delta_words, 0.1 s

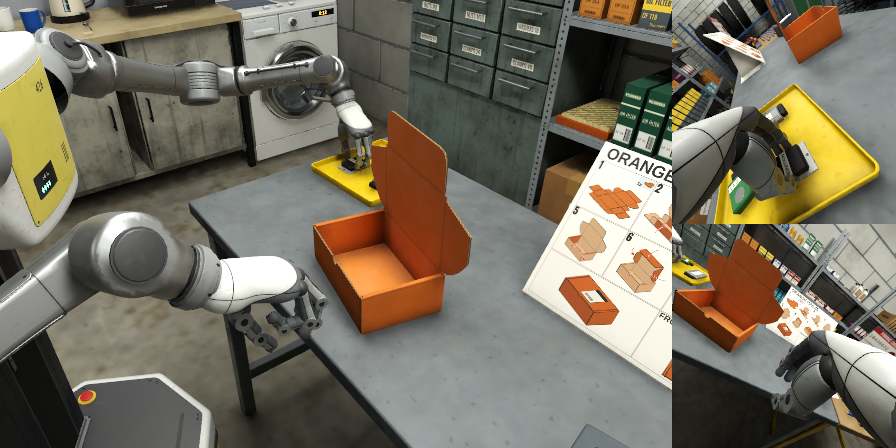R -74 465 472, 18 98 9, 89 -20 42, 26, tips 15 30 134, 25 71 136, 7 72 135, -11 44 72. L 31 642 1280, 0 100 0, -59 0 80, 38, tips 14 -22 134, 25 -76 135, 7 -76 135, -11 -44 66. Base. Camera 667, -1 55 84, 100 3 0

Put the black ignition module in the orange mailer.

R right 0 close 1t500500500m500500499r500500500 L right 0 close 14t503468491i498516496m499515495r500499497 B500500500
